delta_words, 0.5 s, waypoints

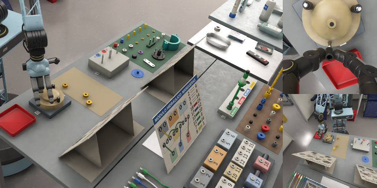R -300 1108 1175, 1 100 0, 45 -1 -89, 9, tips 0 -18 175, 30 110 168, 0 14 178, -30 111 168. Base. Camera 1239, 12 67 74, 98 -18 0

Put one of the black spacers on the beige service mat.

R right 98 up 21 away 81 ccw 41 tipleft 1 close 9t500515494i500487507m500475488r500487508 B500500500
